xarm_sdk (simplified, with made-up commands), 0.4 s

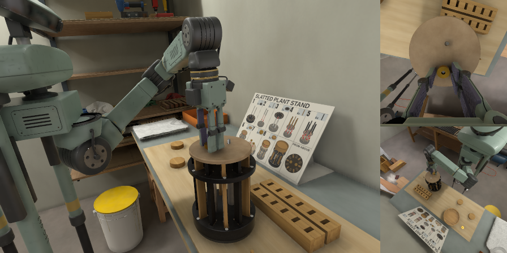R 549 -178 1069, 0 0 -100, 33 -94 1, 35. Base. Camera 382 -645 1272, 24 92 -31, 96 -28 -9
arm.set_servo_cartesian([549.2, -178.0, 1069.0, 179.7, -0.2, 19.2])
arm.set_gripper_position(248)
base.move(0.0, 0.0, 0.0)

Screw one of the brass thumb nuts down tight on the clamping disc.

arm.set_servo_cartesian([549.4, -178.2, 1069.2, 179.6, -0.1, 63.3])
arm.set_gripper_position(1)
